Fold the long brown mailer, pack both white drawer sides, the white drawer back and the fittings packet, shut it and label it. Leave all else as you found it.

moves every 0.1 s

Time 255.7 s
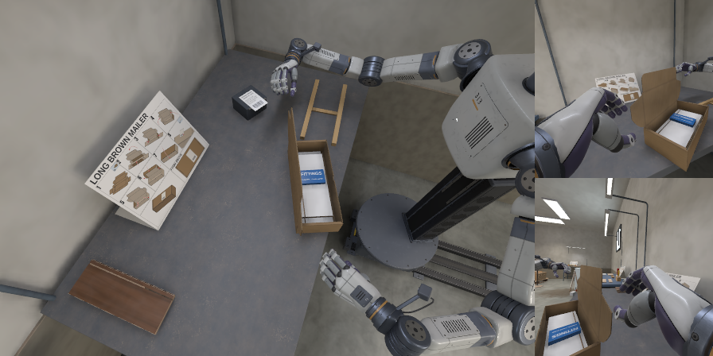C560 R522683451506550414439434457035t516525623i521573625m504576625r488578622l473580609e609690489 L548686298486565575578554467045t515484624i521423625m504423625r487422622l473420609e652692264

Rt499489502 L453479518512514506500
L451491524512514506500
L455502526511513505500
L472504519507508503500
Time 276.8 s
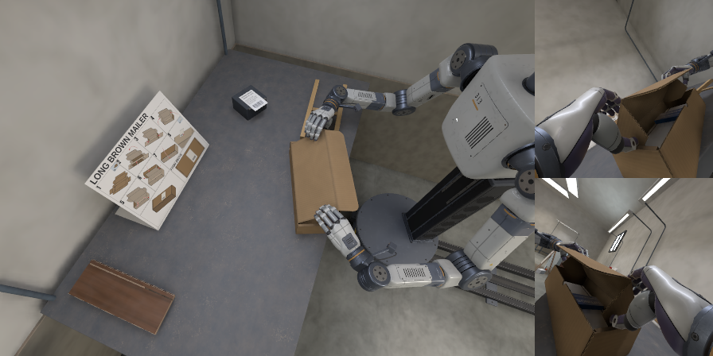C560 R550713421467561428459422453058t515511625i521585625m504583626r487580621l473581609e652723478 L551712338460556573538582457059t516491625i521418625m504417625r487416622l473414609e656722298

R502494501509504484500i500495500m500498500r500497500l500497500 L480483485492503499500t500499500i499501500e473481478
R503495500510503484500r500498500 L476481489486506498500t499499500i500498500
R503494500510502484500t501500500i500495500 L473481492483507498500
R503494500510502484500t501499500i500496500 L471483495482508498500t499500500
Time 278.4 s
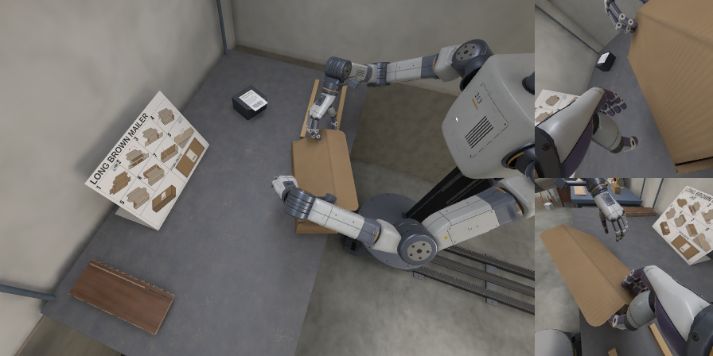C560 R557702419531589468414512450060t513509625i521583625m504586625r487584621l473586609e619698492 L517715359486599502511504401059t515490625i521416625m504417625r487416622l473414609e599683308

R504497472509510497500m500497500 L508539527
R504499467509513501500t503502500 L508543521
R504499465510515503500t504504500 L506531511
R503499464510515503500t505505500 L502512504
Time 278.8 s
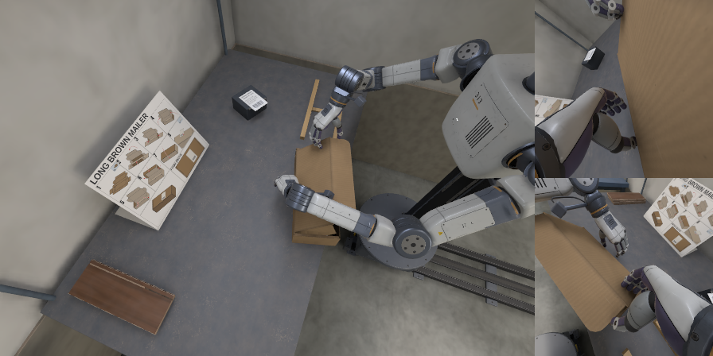C560 R558701407526593475407518469061t512507624i521583625m504583625r487584621l473586609e611697484 L520729366486599500510501400059t515490625i521416625m504417625r487416622l473414609e600689314

R502499465510515503500t505505500
R502500465510515502500t505505500m500501501 L500500499500500500500
R502500465510515502500t505505500
R502500468509513502500t505504500e479489466
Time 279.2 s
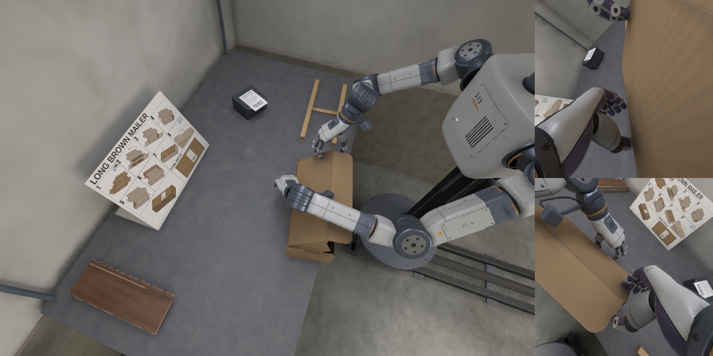C560 R559702393519597484402518492059t514510624i521583625m504584626r487584621l473586609e602695470 L520729366486599499510501400059t515490625i521416625m504417625r487416622l473414609e600689314

R501500478506508501500t506504500e486490480
R500500491502503501500
L500500501
Ri500501500
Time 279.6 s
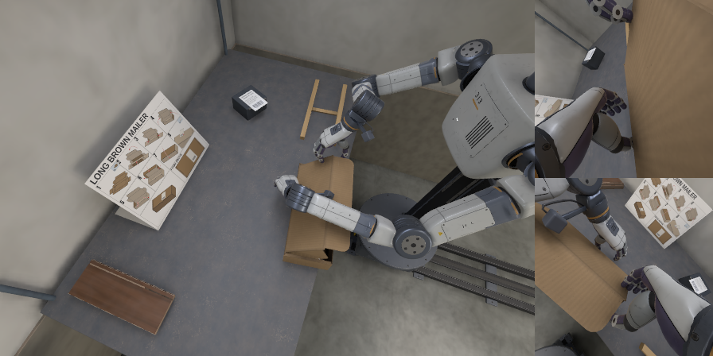C560 R559701390518598487402517497058t517511624i521583625m504584626r487584621l473586609e599692465 L520729366486599500510501400059t515490625i521416625m504417625r487416622l473414609e600689314

R500501499 L500500501500501500500
R502504499500499497500t502501501e499498502 L501500504500505500500
R505507500500497494500t501501501e498496504 L502500509500508500500
R507509499501498491500t501500501m500499500e496493504 L503500512500510500500
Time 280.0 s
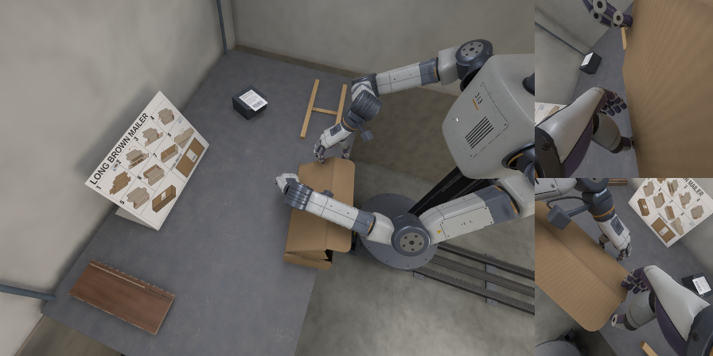C560 R560703390522597487403522495058t517511625i521584625m504585625r487584621l473586609e599691466 L520729369486599501502501400059t515490625i521416625m504417625r487416622l473414609e599688316

R507509497501501490500e494490502 L503500512500511500500
R505506494500508493500t499499500m499498500e493489500 L503500511500511500500
R504504492500514497500t498499500m499497500e493489498 L504500511500510500500
R504502491500516500500t498499499e493489496 L503499507500506500500
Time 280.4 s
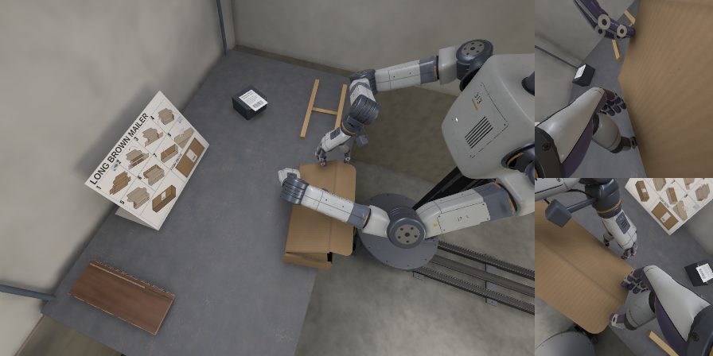C560 R562704388527595484405529508059t516511625i521584625m503586625r487584621l473586609e596687466 L522729374486599503487501401059t515490625i521416625m504417625r487416622l473414609e597686320

R503501490500516501500m501495500e493489495
R503501493500510501500e495493496
R502501496t499499500
Rm501495499
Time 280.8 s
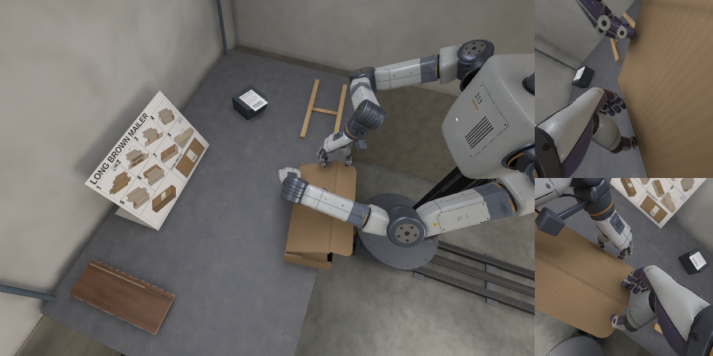C560 R562705386524595482406527520060t515510624i521584625m504585625r487584621l473586609e594683465 L522729374487599503487501401059t515490625i521416625m504417625r487416622l473414609e597685321

hold
R502500499499500500500
R503499497500500506500m500496500e498494503 L504500498
R504498496502500512500e495487505 L507500498
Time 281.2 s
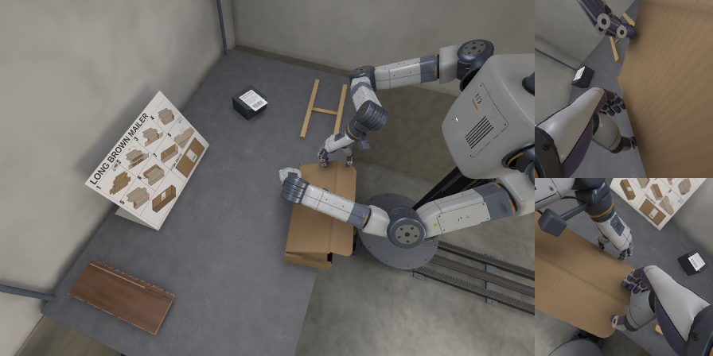C560 R563704385518597482404522520059t515509624i521584625m504582625r487584621l473586609e593683465 L523729373487599503487501401059t515490625i521416625m504417625r487416622l473414609e597686320

R505497495503500515500e495488502 L507500499
R505497495503500515500m500499501 L503500500
R502500497503500515500
R498503499503500515500m499501501
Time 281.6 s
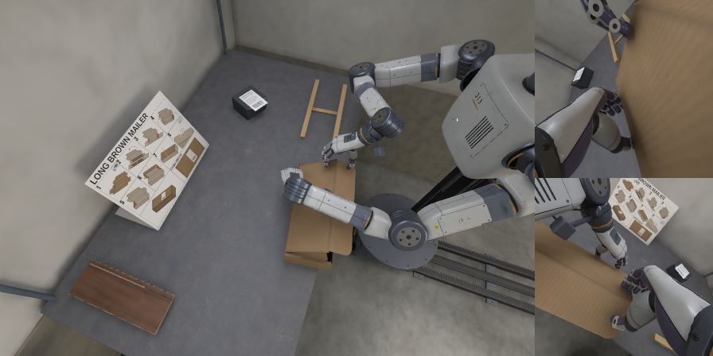C560 R563704384497599487402499520059t515508624i521584625m504581626r487584621l473586609e592680465 L524729373487599503487501401059t515490625i521416625m504417625r487416622l473414609e598687319

R496506501503500514500m500503500
R494509501502500512500t501502500
R493510502502500511500t501504500
R492510502502500510500t501505500
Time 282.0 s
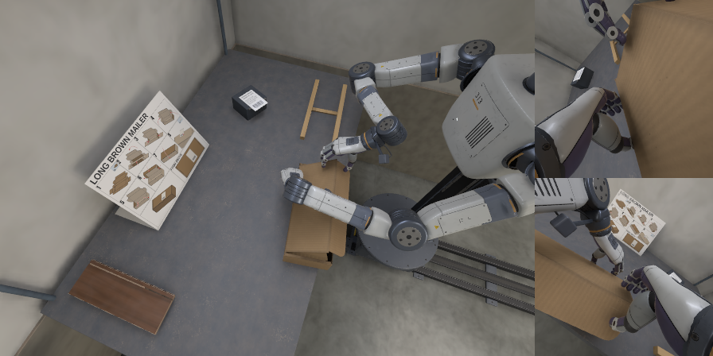C560 R561707384480597490404482519064t515505624i521584625m504584625r487584621l473586609e592680466 L524729373487599503487501401059t515490625i521416625m504417625r487416622l473414609e598687319

R491509502502500509500t501507500
R489508502502500509500t501508500
R488507503502501508500t501509500 Li501500500
R488506503502501508500t501511501
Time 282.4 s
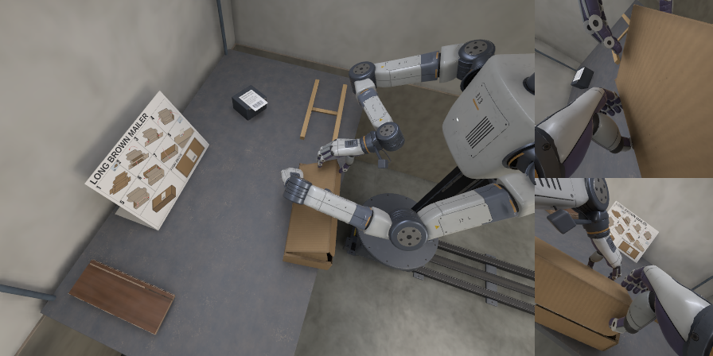C560 R557709385469595492406471519065t515504624i521584625m504584625r487584621l473586609e593681467 L524729373487599503487501401059t514490625i521416625m504417625r487416622l473414609e598687319

R490505503t501512501e500499502
Rt501514501e499497502 Lt502500499
Rt501514500
R496502501t500514500 Li501499500
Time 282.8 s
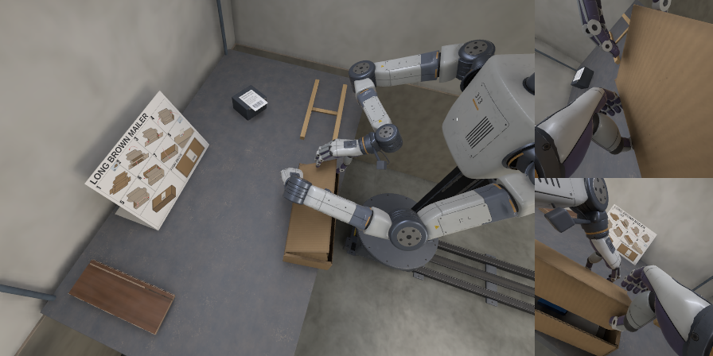C560 R556709385467594493407468518062t515507625i521584625m504584625r487584621l473586609e593680467 L524729373487599503487501401058t515490624i521417625m504417625r487416622l473414609e598687319

hold
Rt500513499
Lt502501501
Rt501512499
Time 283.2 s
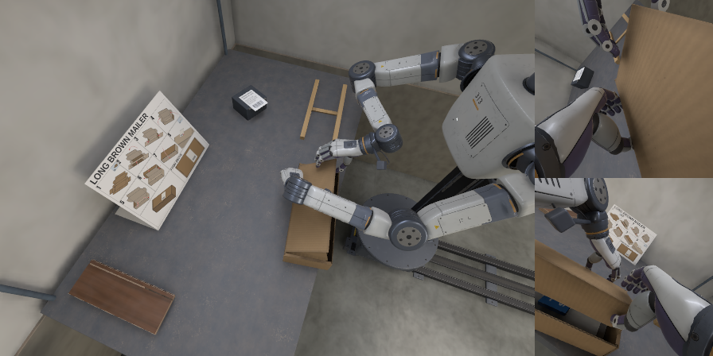C560 R556709385467594493407468518058t515511624i521584625m504584625r487584621l473586609e593680467 L524729373487599503487501401058t515490624i521416625m504417625r487416622l473414609e598687319

Lt502502501
hold
Rt501509500
R498506501500501499500t501508500 Lt502500500
R501512500499501497500
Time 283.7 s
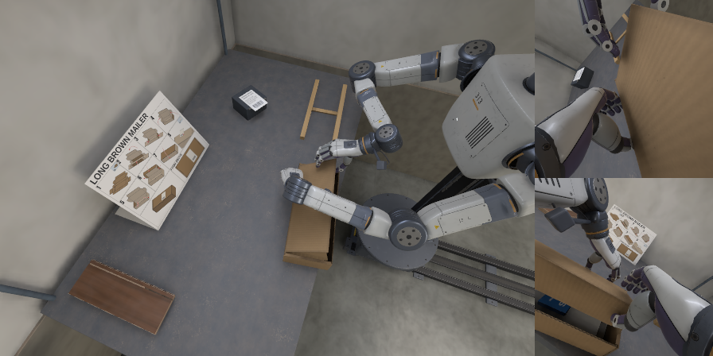C560 R556709385467594493407469519057t515512624i521584625m504584625r487584621l473586609e593681467 L524729373487599503487501401060t515491625i521416625m504417625r487416622l473414609e598687319

R503515500499501497500
R503514500500500498500t500504500i500501500m500502500r500502500l500501500 Lt502500500
R504512500500500498500t500502500
R504511500t500500501i500502500m499501500r500502500l500502500
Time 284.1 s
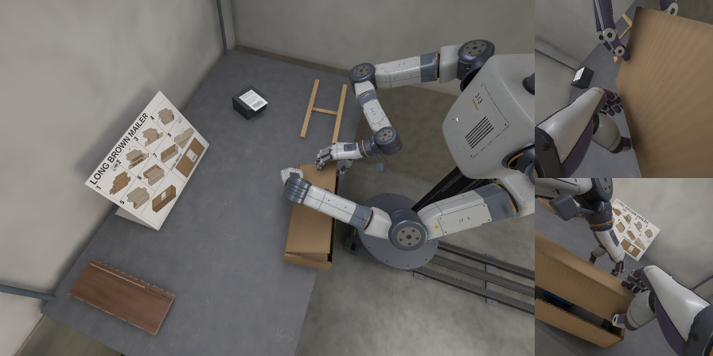C560 R558714385470595492406472519059t516512624i521585625m505587625r487586621l473587609e594683467 L524729373487599503487501401059t515491624i521416625m504417625r487416622l473414609e598687319

R506509499500500497500t500498500i500504500m499501500r500504500l500503500
R511507498499500494500t500499500i500504500m499501500r500504500l500503499
R514504498499500491500t500498500i500505500m499501500r500505500l500503499 Lt502500500
R517504497498500489500t499496500r500503500 Li501499501
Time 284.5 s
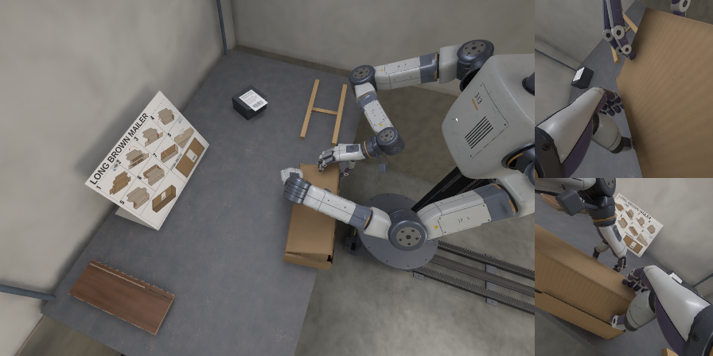C560 R562715384475596491405477519069t516509625i521591625m504594625r487592621l473589609e595685466 L524729373487599503487501401059t516491624i522416625m504417625r487416622l473414609e598687319

R512504498499500492500t499495500m499496501e500501498 Lt499500500
Ri500499500m500494501 Li499501500
R502503500i500498500m500492501r500499500
Rm500491501r500498500
